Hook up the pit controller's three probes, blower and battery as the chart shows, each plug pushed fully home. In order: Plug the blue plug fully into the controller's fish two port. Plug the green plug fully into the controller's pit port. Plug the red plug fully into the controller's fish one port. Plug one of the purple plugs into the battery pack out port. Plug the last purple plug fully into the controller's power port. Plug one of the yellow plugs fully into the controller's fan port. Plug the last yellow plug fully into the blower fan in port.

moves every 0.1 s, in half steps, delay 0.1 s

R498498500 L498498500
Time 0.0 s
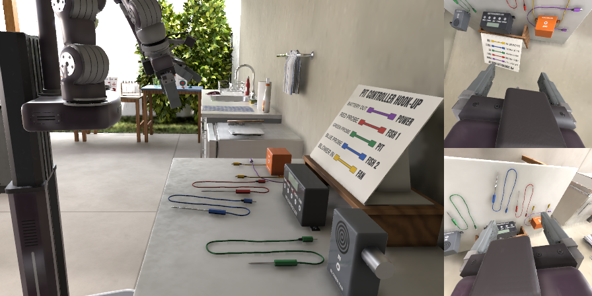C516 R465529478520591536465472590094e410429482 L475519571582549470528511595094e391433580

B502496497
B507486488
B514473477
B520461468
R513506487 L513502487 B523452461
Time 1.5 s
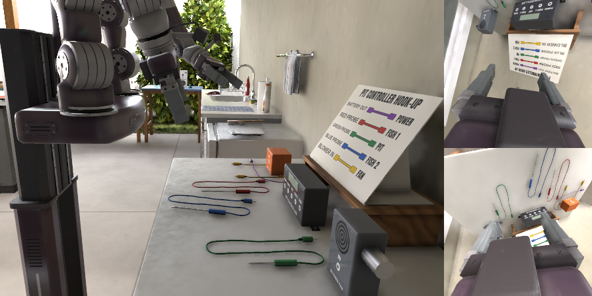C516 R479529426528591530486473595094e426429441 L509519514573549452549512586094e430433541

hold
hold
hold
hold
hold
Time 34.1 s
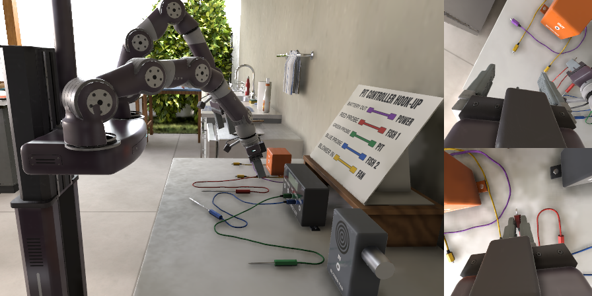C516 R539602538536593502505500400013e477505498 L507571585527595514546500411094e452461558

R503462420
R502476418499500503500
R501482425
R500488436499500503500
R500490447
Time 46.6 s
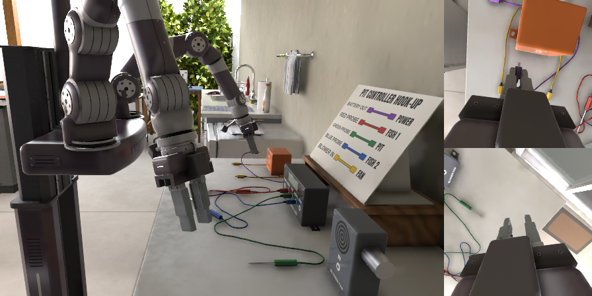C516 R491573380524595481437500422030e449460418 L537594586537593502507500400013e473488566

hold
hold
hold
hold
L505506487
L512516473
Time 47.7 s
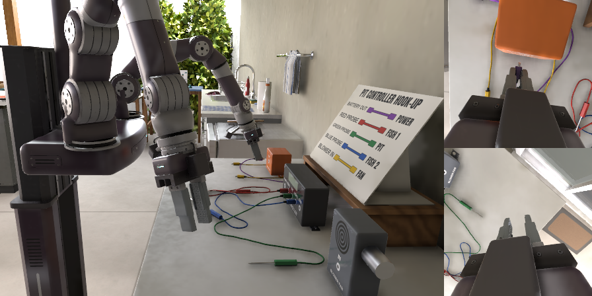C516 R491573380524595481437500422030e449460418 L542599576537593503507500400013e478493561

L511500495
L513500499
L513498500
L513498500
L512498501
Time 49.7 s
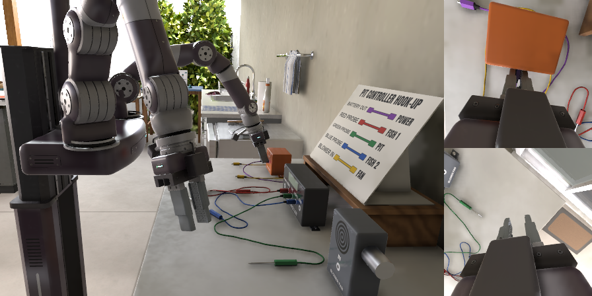C516 R491573380524595481437500422030e449460418 L547600576537593502507500400013e481496561

hold
L493496499500500500517
hold
hold
hold
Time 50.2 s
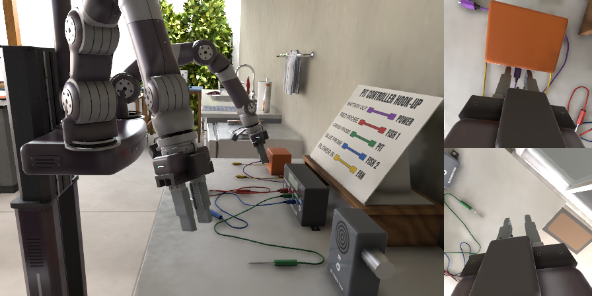C516 R491573380524595481437500422030e448460419 L547600575538593503507500400030e480495560

hold
hold
hold
hold
hold
L491480500
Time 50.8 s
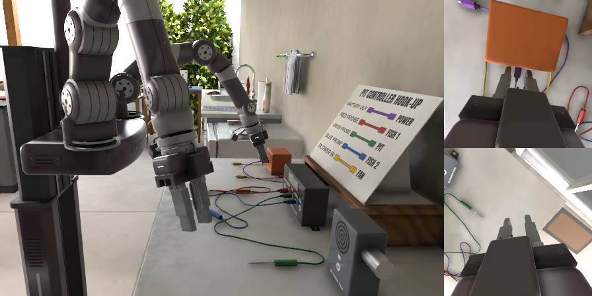C516 R491573380524595481437500422030e449460418 L546600575538593503507500400030e480495560

L480458500500498500500
L469436503500484504500
L460430505499470512500
L461446507495452518500
L467466511494438520500
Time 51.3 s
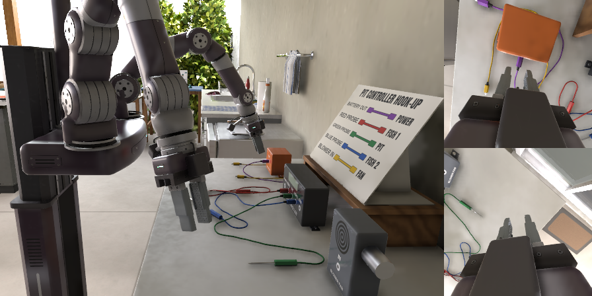C516 R491573380524595481437500422030e449460418 L540587576533594507523499403030e475482558

L472478511495432518500
L472482511495430513500
L472482511497430508500
L472482511499428503500
L475482512504430498500
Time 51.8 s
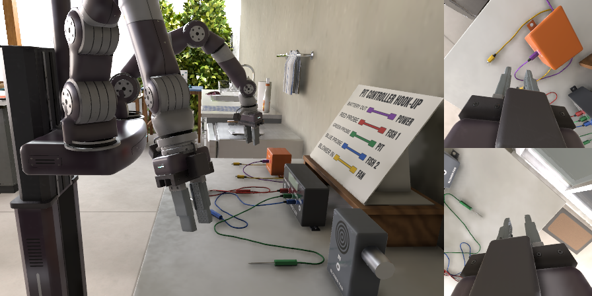C516 R491573380524595481437500422030e449460418 L532581578514598516577500436030e473479556

L475482513508432498500
L477484513512438497500
L481486511514446498500
L482488508514456498500
L485490507513464499500
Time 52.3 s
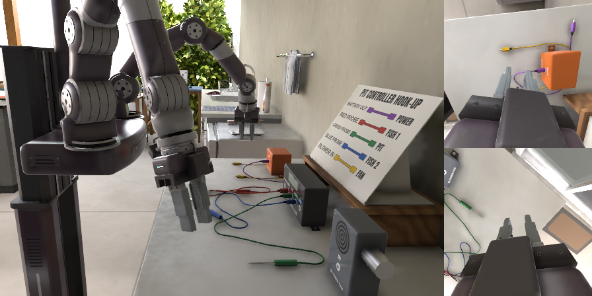C516 R491573380524595481437500422030e449460418 L527577581504595530599500488030e473478552

L489492505509474500500
L491494504505482502500
hold
L496498502502498499500
hold
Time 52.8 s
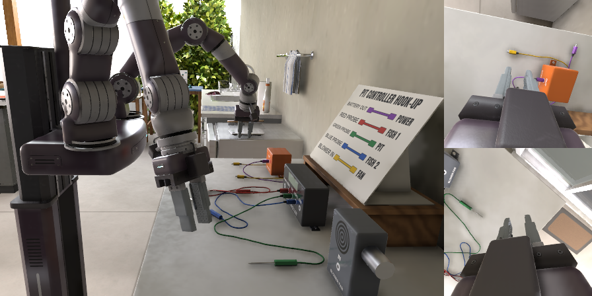C516 R491573380524595481437500422030e449460418 L525576582498593536600500506030e473478551

hold
B501500500
B507502500
B518506499
B531511499
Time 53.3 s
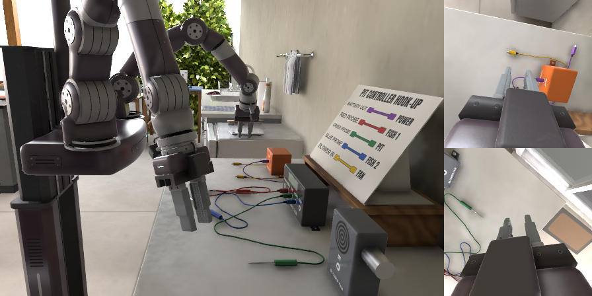C516 R492572380525595481437501422030e452460420 L526575582499593536600499506030e477478552

B542515499
B550518498
B556520498
B559520498
B557519498
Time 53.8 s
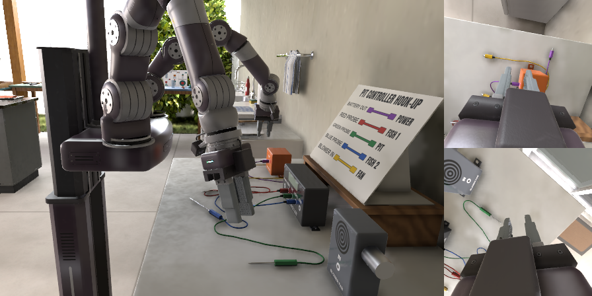C516 R517573391524595481437500422030e478460431 L552576593498593536600500505030e504478563

B552518499
B545516499
B535513499
B523508499
B510504500
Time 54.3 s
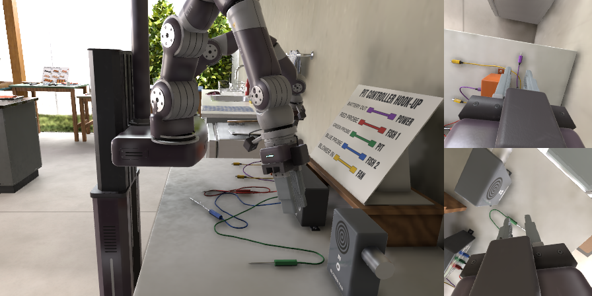C516 R540573401524595480437500423030e498460440 L577576603498593536600500505030e525478572

hold
hold
hold
hold
hold
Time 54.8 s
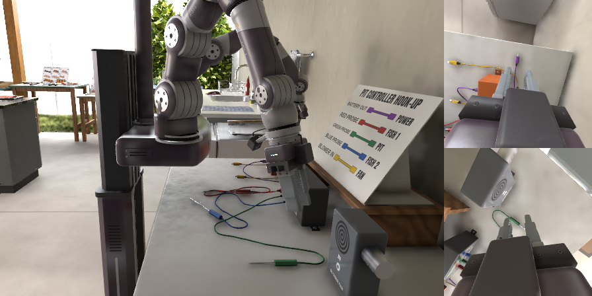C516 R540573401524595481437500423030e499460440 L577576603499593536600500505030e526478573

hold
hold
hold
hold
L497518504
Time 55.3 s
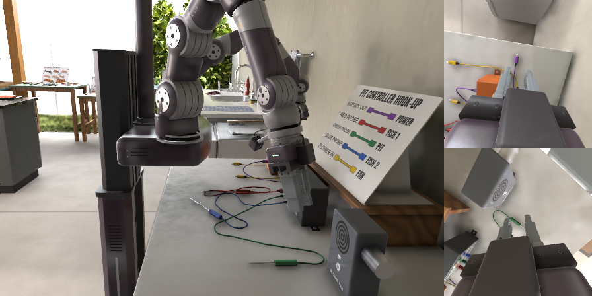C516 R541573401524595481437500423030e499460440 L577576603499593536600500505030e525478573

L497540508
L496558511
L494566511
L494562510499498498500
L495552509
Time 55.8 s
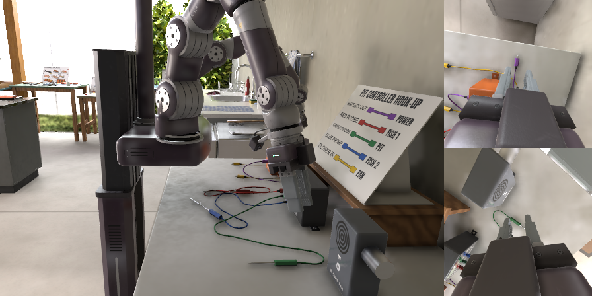C516 R541573401524595481437500423030e499460440 L577589605498593536600500505030e531487575

L496538506500500500500
L495526504
L497512504
hold
hold
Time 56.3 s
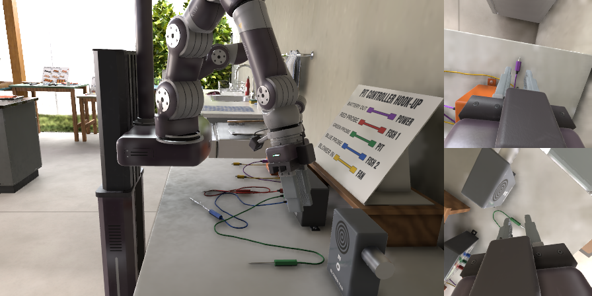C516 R541573401524595481437500423030e499460440 L576597606498593536600500506030e533492576

hold
hold
L499514503
L501530506
L499536507
L499534507
